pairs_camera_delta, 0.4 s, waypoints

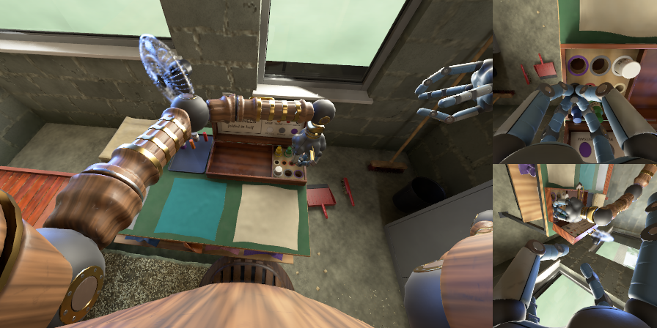R 536 -191 575, -79 11 60, -28 -94 -20, 40, tips 0 -30 179, 146 0 157, 0 30 179, -146 0 157. L 248 -18 861, 1 53 85, -77 55 -33, 13, tips 0 16 179, 16 0 179, 0 -17 179, -16 0 179. Camera 1630, 0 -53 -85

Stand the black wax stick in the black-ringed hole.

R: position x=+0 y=+0 z=+0 grip=-1 index index_x=+0 index_y=+0 index_z=+1 middle middle_x=+0 middle_y=+0 middle_z=+0 ring ring_x=+0 ring_y=+0 ring_z=+0 | L: position x=+0 y=+5 z=+9 grip=-13 thumb thumb_x=+0 thumb_y=-7 thumb_z=-3 index index_x=-10 index_y=+2 index_z=-6 middle middle_x=+0 middle_y=+7 middle_z=-3 ring ring_x=+10 ring_y=+0 ring_z=-5
